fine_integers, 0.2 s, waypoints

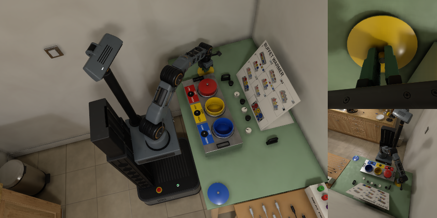R 477 379 894, -1 0 -100, 37 -93 0, 11. Base. Camera 221 -650 2240, -5 51 -86, 97 -20 -17
47672,37875,89375,30854,5841,-105,1086,0,0,0

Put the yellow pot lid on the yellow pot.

47703,37826,91511,30870,5848,-82,0,5,0,-4
